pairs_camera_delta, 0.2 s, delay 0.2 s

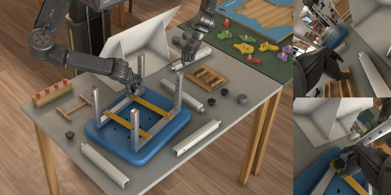R -64 -27 1729, -1 75 66, 53 -56 64, 18, tips -2 18 105, 28 60 105, 5 38 59, -9 35 52, -18 34 47. L 185 -165 1909, -1 76 66, 62 -51 60, 23, tips 13 -15 105, 13 -64 105, 5 -36 62, -8 -34 55, -18 -33 50. Base. Camera 1203, 1 -75 -66

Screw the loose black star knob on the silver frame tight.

R: position x=+0 y=+0 z=+0 grip=-18 thumb thumb_x=+14 thumb_y=+17 thumb_z=-1 index index_x=-8 index_y=-19 index_z=-4 middle middle_x=+0 middle_y=+0 middle_z=+0 ring ring_x=+0 ring_y=+0 ring_z=+0 little little_x=+0 little_y=+0 little_z=+0 | L: position x=+0 y=+0 z=+0 rotation rx=+0.1 ry=+0.0 rz=+0.0 grip=+1 thumb thumb_x=+0 thumb_y=+0 thumb_z=+0 index index_x=+0 index_y=+0 index_z=+0 middle middle_x=+0 middle_y=+0 middle_z=+0 ring ring_x=+0 ring_y=+0 ring_z=+0 little little_x=+0 little_y=+0 little_z=-1 | base forward=+0 left=+0 turn_left=+0.0
